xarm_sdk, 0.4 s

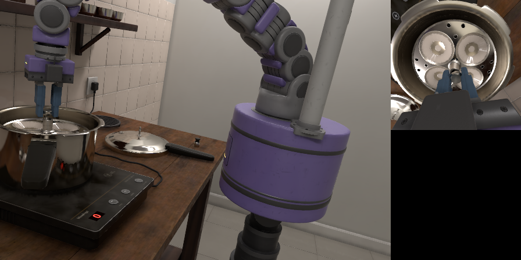R 588 329 228, 1 0 -100, 69 73 1, 22. Base. Camera 137 1018 450, 13 -96 -26, -97 -18 17
arm.set_servo_cartesian([587.5, 328.7, 228.0, 179.7, 0.3, 136.7])
arm.set_gripper_position(201)
base.move(0.0, 0.0, 0.0)

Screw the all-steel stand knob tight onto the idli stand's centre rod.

arm.set_servo_cartesian([587.2, 328.3, 227.2, 179.5, -0.2, 86.3])
arm.set_gripper_position(0)
base.move(-0.2, 0.2, 0.1)
